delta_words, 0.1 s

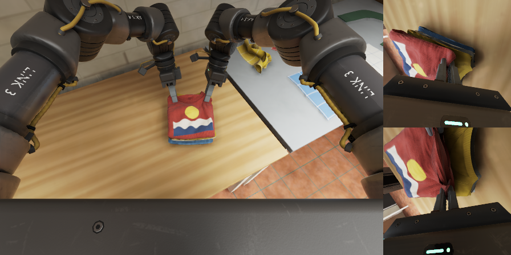R 59 554 450, -23 88 -41, -6 41 91, 6. L -66 554 447, 18 90 -39, -6 41 91, 7. Base. Head 0 60. Camera 644, 0 87 50, 100 0 0

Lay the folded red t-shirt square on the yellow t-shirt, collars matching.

R down 1 tipaway 1 close 1 L left 1 down 1 away 1 tipaway 0 close 1 B500500500 E499500
